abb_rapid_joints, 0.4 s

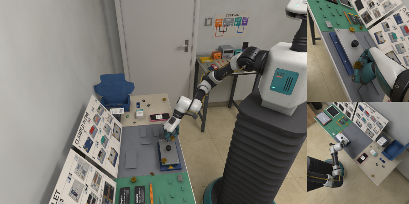R joints -23 47 119 24 -55 32, 365 -391 50, 0 0 -100, 100 -9 0, 15, tips 17 26 107, 17 69 108, 7 44 74, -10 40 66, -22 39 60. Torso joints 440. Base. Camera 991 143 839, -57 -62 -54, -71 70 -4
MoveAbsJ [-22.9,47.2,118.7,23.6,-55.2,32.3], vmax, fine, tool0;
g_MoveTo 15.5;
Set_thumb [17.5,25.7,106.6];
Set_index [17.1,68.6,107.6];
Set_middle [6.5,43.7,73.9];
Set_ring [-10.1,39.8,66.1];
Set_little [-21.5,38.6,59.7];
Set_torso [439.9];
Set_base [0.0,0.0,0.0];

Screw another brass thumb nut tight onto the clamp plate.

MoveAbsJ [-23.3,47.9,118.7,23.8,-54.8,32.9], vmax, fine, tool0;
g_MoveTo 9.8;
Set_thumb [17.4,31.0,106.6];
Set_index [18.1,62.7,107.6];
Set_middle [6.5,43.7,74.0];
Set_ring [-10.2,39.8,66.0];
Set_little [-21.3,38.6,59.8];
Set_base [-0.1,0.2,0.0];
